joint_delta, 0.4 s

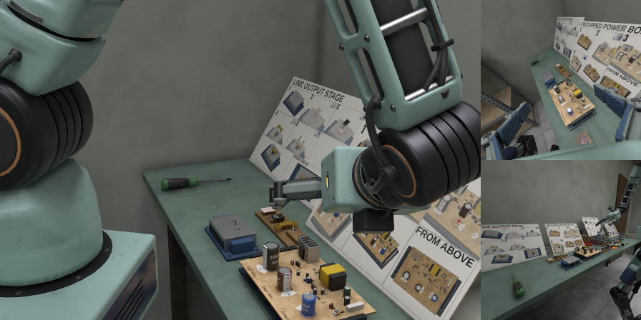R joints 89 27 -6 128 59 71 28, 228 -305 255, 81 24 -54, 25 -97 -6, 138. Torso joints 384. Base. Camera -368 -290 522, 93 17 -34, 19 -98 1

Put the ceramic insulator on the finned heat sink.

R501501500499500501500500 B550557500
